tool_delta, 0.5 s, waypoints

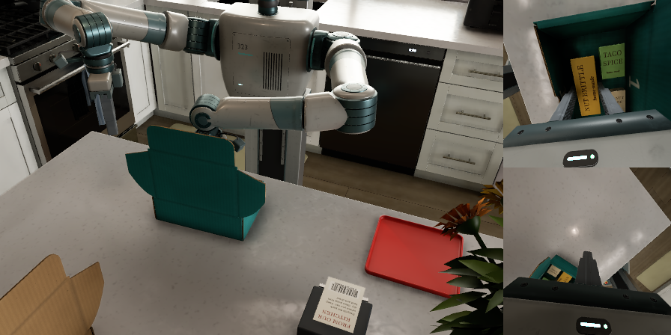R -354 607 1021, 0 100 0, -16 0 99, 0. L -102 781 959, 0 100 0, -33 0 -94, 51. Base. Camera 808, 0 58 82, 100 -1 0

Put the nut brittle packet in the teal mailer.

R492489474500500505500 L499500503500500500507
